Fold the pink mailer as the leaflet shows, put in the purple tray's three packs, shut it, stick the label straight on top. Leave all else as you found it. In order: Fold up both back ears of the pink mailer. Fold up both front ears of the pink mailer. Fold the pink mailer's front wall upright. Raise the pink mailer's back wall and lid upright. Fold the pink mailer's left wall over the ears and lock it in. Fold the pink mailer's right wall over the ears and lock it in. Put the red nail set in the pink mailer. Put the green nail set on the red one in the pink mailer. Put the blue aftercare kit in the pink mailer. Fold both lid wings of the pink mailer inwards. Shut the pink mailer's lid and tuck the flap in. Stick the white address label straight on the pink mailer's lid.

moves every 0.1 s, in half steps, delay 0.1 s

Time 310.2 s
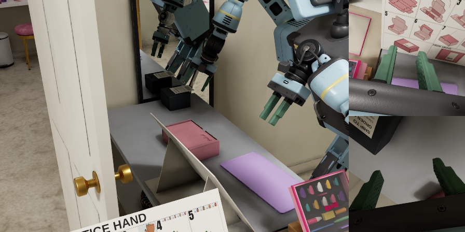C526 R514683703459591496590540483076e574566697 L557635515442577472457500590030e622626470

R499498578506458502500e506516528
R497498577507466504500e517524547
R492496574508466505500e521528552
R491496573507464504497e523532553
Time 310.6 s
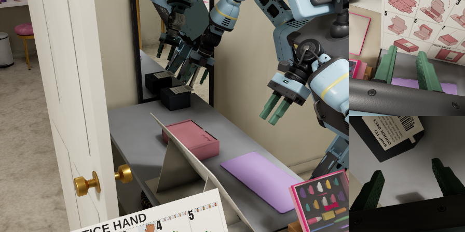C526 R514682717460591489591541508073e575569702 L558635516442577472457500590030e622626470

R492496574507464504500e526536555
R495498573508466503500e529540557
R497498555508474503500e524534544
R498500525
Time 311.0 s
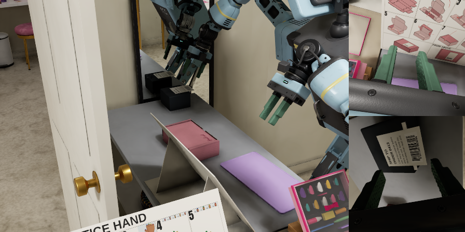C526 R512681733461591483584542534070e581576714 L558635516442577472457500590030e622626470

R499500504
hold
hold
R492526495
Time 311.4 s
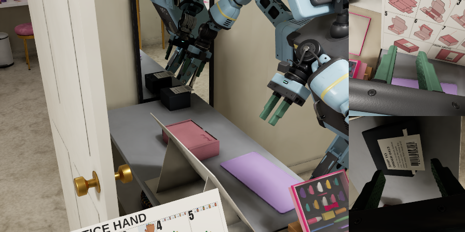C526 R512681734461591483583542536070e582578716 L558635515442577472457500590030e622626470

R478566483e484554528
R473578480e485566533
R477554487e492550523
R484534495e495536516
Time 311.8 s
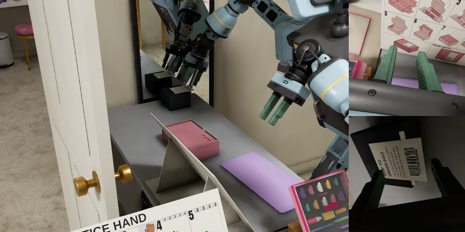C526 R508694731462591483583542536070e580587721 L557635516442577472457500590030e622626470

R486528493e494532513
R486514493e497520508
R486494496e502506504
R489478495
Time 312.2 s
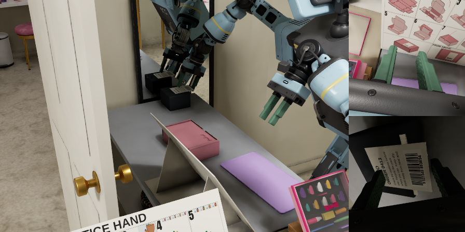C526 R505698730462591483583542536070e578594723 L558635516442577472457500590030e622626470

R493476496499500502488
R497482498
R498486499500500500470
R500494500
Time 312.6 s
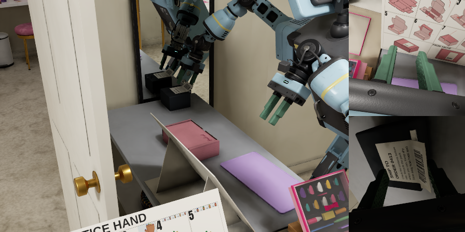C526 R504693729461590483583543536051e579592723 L558635515442577472457500590030e622626470

R505496503500500500470
R509496504
R509496504
hold
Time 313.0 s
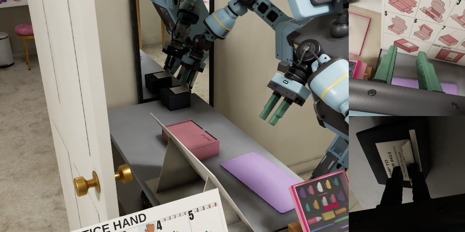C526 R505692730461591483583542536014e580591723 L558635516442577472457500590030e622626470

R502502501
R500500500500500500486
R500500500
hold
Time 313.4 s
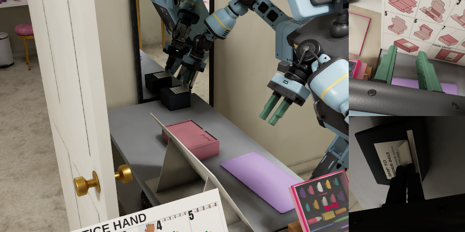C526 R506693730462591483583542536003e581590723 L558635516442577472457500590030e622626470

hold
hold
hold
hold
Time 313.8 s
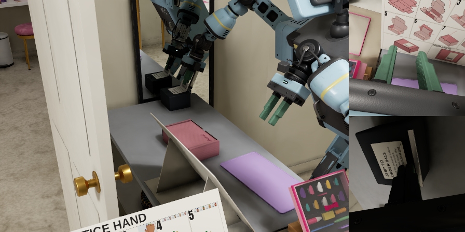C526 R505693730461591483583542536000e581590723 L558635515442577472457500590030e622626470

hold
hold
E511505
E536519
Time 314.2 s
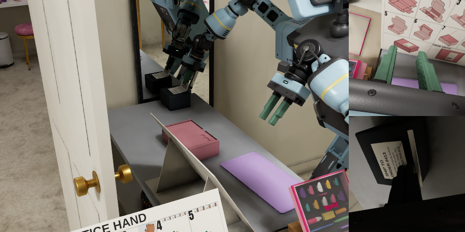C526 R505693730461591483583542536000e581590723 L558635515442577472457500590030e622626470

E569536
E597551
E609557
E600553
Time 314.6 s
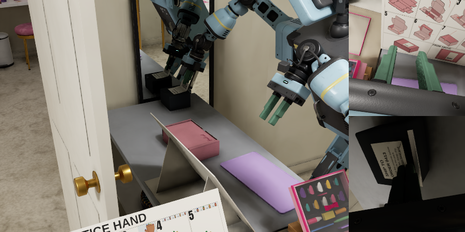C526 R505693730461591483583542536000e581590723 L558635515442577472457500590030e622626470

E572538
hold
hold
hold
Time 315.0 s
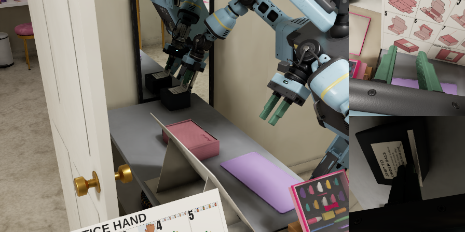C526 R505693730461591483583542536000e581590723 L558635515442577472457500590030e622626470

hold
hold
hold
R500496500
R492482497
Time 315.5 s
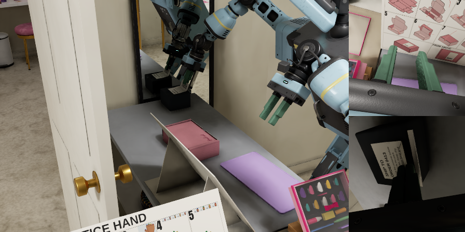C526 R505692730461591483583542536000e581590723 L558635515442577472457500590030e622626470

R484466493
R481458490
R483452490
R483434490
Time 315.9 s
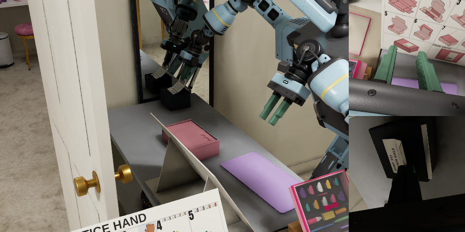C526 R502684728461591483583542536000e580585720 L558635515442577472457500590030e622626470

R485420480
R491440445e502448462
R498472410499498503500e494452457
R500490394
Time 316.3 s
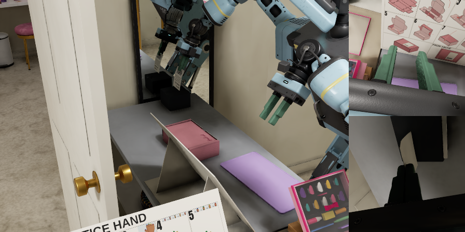C526 R500672717460590483583543536000e581575713 L558635515442577472457500590030e622626470

R502490392499498503500
R502490393499498503500
R502488393499498503500
R500488394499496503500
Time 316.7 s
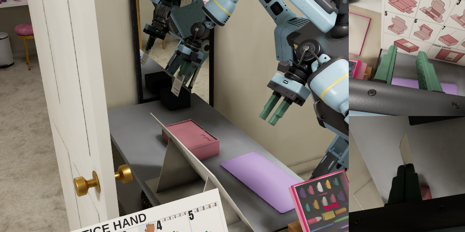C526 R500670697459590483581545537000e579569705 L558635516442577472457500590030e622626470

R501490396499496503500
R503492410499498503500
R502492426
R500492431499498503500e492490475
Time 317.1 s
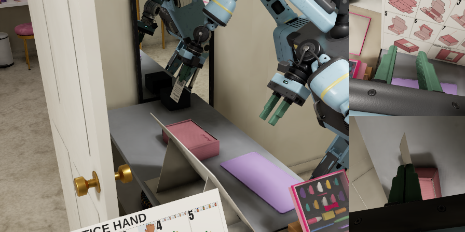C526 R500668676458589482580546538000e575562694 L558635515442577472457500590030e622626470

R500494435e494498491
R499494440496498501500e497500497
R500492442e494502496
R501496439e491504495
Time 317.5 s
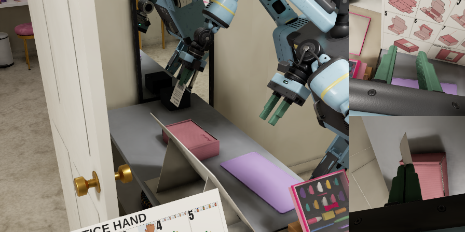C526 R500667662457588481579547539000e574561689 L558635516442577472457500590030e622626470

R502502436499500503500e484506491
R502510435499498503500e478510487
R500514431e472514483
R502528426e461524483
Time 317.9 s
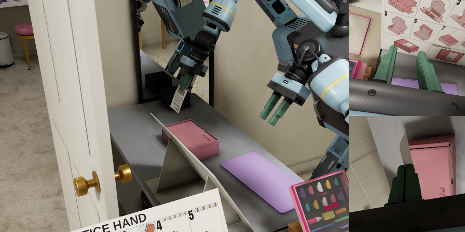C526 R501668647456588480578548540000e569563686 L558635516442577472457500590030e622626470

R501536422499500503500e452542498
R501542416e442564512
R501542416499498503500e439576514
R499524444e460552508
